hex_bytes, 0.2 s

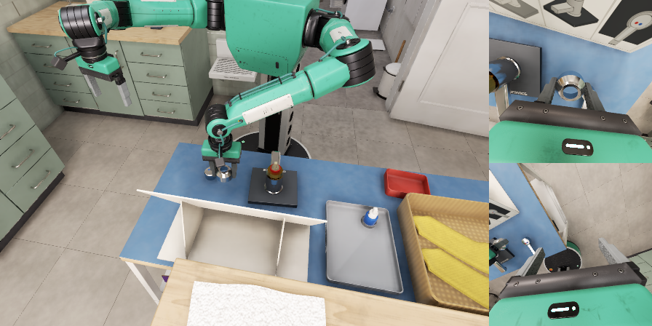R -399 458 712, 0 100 0, -90 0 44, 110. L -73 670 594, 1 100 0, -99 1 13, 54. Camera 759, -1 72 69, 100 1 0

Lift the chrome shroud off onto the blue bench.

7FF805801800800800000801875A03800800800A20
